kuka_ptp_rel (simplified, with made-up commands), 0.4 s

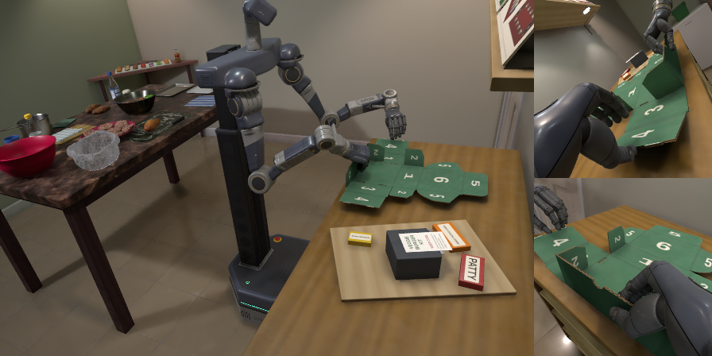R joints 26 15 -34 109 39 -80 8, 457 -43 65, -10 49 -86, 94 32 7, 0, tips 20 36 123, 21 49 125, 5 43 123, -11 42 119, -28 49 110. L joints 34 38 -4 61 76 -103 -86, 528 246 56, 18 -54 -82, -26 78 -57, 40, tips 11 -16 124, 21 -71 126, 4 -71 125, -12 -72 122, -27 -74 109. Torso joints 599. Base. Camera 780 -1333 752, -44 76 -48, 89 44 -11

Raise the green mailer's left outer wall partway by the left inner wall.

R: PTP_REL {A1 0.08, A2 -1.12, A3 0.06, A4 -3.35, A5 0.12, A6 3.05, A7 -2.90}
L: PTP_REL {A1 -4.98, A2 1.10, A3 -3.05, A4 14.23, A5 -1.17, A6 2.12, A7 16.34}
L: GRIP(30.2)
L: SET_thumb({thumb_x 3.9, thumb_y -4.8, thumb_z 0.2})
